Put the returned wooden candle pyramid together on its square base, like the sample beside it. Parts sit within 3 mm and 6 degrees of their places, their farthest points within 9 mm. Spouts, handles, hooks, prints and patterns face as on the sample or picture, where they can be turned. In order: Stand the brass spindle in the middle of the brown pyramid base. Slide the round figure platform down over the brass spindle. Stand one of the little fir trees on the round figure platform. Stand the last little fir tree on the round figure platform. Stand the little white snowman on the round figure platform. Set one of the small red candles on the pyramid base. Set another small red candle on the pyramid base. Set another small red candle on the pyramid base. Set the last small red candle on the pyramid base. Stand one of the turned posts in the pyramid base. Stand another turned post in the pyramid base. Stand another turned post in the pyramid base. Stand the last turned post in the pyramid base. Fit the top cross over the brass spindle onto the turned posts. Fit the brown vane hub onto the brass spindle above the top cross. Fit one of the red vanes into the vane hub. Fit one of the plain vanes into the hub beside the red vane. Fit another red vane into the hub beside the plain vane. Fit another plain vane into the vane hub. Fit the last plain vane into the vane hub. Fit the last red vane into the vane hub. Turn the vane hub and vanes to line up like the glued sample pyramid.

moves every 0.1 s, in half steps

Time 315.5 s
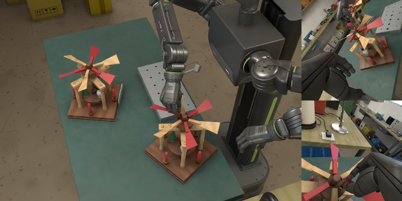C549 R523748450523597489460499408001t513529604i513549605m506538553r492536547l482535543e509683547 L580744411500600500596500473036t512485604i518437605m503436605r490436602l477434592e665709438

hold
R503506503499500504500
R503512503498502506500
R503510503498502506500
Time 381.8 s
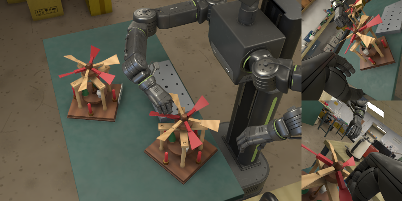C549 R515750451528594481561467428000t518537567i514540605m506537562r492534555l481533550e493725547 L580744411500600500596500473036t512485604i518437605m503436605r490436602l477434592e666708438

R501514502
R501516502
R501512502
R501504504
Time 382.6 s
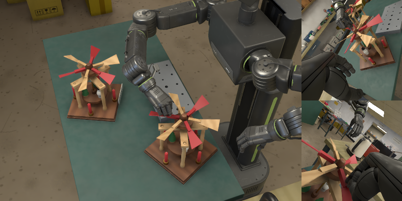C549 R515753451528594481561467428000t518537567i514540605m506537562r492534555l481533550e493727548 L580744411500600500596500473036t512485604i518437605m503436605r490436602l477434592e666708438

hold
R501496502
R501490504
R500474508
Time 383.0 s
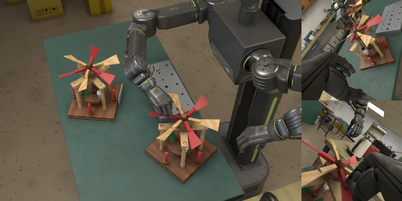C549 R515752452528594481561467428000t518537567i514540605m506537562r492534555l481533550e493727548 L580744411500600500596500473036t512485604i518437605m503436605r490436602l477434592e666708438

R497460520
R486444544
R477436571e484470560
R471432589e484466578
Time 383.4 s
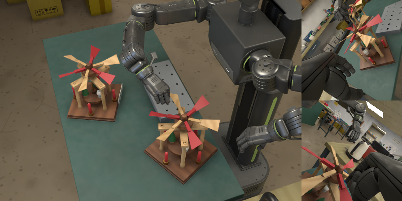C549 R513744457528594481561467428000t518537567i514540605m506537562r492534555l481533550e492723554 L580744411500600500596500473036t512485604i518437605m503436605r490436602l477434592e666708438

R470436593
R475446578
R483460558
R491476533
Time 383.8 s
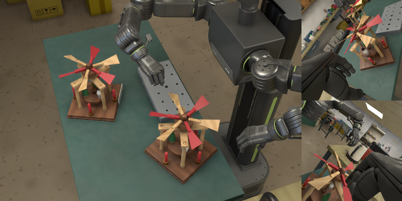C549 R508734472527594481561467428000t518537567i514540605m506537562r492534555l481533550e490719566 L580744411500600500596500473036t512485604i518437605m503436605r490436602l477434592e666709438

R496488515
hold
hold
hold
Rt500500502i500503501
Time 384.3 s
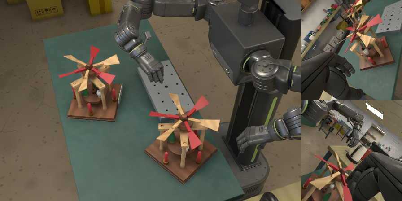C549 R508733473528594481561467428000t518537567i514540605m506537562r492534555l481533550e490719567 L580744411500600500596500473036t512485604i518437605m503436605r490436602l477434592e666709438

Rt499498515i499515503m499500509r500499504l500499501
Rt497484532i500529503m498511528r500500521l501498512
Rt496464534i501537501m498536540r498522543l499509532
Rt496456521i503535497m499549532r497546543l496537539
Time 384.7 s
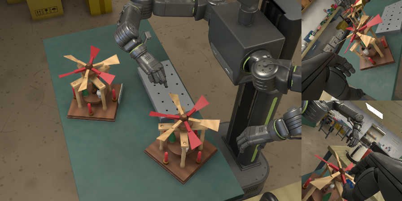C549 R508733473528594481561467428035t514516603i515570608m503556598r490541589l481533573e490719567 L580744411500600500596500473036t512485604i518437605m503436605r490436602l477434592e666709438

Ri504525496m500537515r497554524l495555523
Rt499483499m500523502r500538505l497543505
Rt500493499i501507498r501518498l499521495
Rt500497499i500503499l500508496
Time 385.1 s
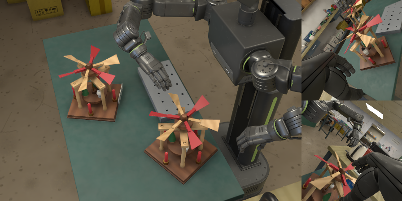C549 R508733473528594481561467428081t513491604i518588605m503588605r489588603l477583588e490719567 L580744411500600500596500473036t512485604i518437605m503436605r490436602l477434592e666709438

hold
hold
hold
hold
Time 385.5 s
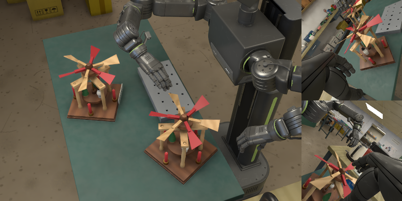C549 R508733473528594481561467428081t513490603i518589604m503589605r490590602l477587586e490719567 L580744411500600500596500473036t512485604i518437605m503436605r490436602l477434592e666709438

hold
hold
hold
hold
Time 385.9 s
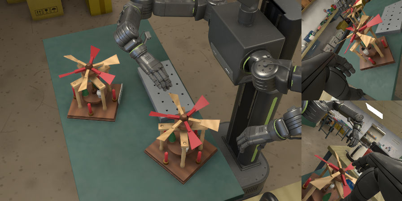C549 R508733473528594481561467428081t513490603i518589604m503589605r490590602l477587586e490719567 L580744411500600500596500473036t512485604i518437605m503436605r490436602l477434592e666709438

done
